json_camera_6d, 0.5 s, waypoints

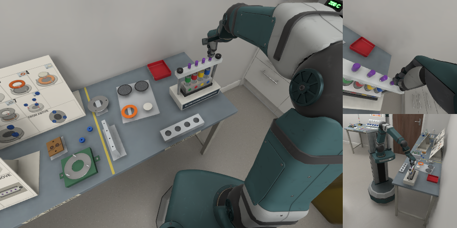R 172 -258 678, 8 50 86, -13 -85 51, 0, tips 15 45 124, 23 48 125, 7 48 123. Base. Camera 1463, 0 -53 -85
{"arm": {"position": [0.172, -0.258, 0.678], "rotation": [-0.989, 0.148, 0.001, -0.127, -0.851, 0.509], "gripper": 0.000, "thumb": [0.015, 0.045, 0.124], "index": [0.023, 0.048, 0.125], "middle": [0.007, 0.048, 0.123]}, "base": [0.000, 0.000, 0.000]}

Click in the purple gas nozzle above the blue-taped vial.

{"arm": {"position": [0.172, -0.254, 0.686], "rotation": [-0.988, 0.155, 0.000, -0.131, -0.839, 0.528], "gripper": 0.000, "thumb": [0.019, 0.074, 0.109], "index": [0.020, 0.035, 0.118], "middle": [0.005, 0.036, 0.117]}, "base": [0.000, 0.000, 0.000]}
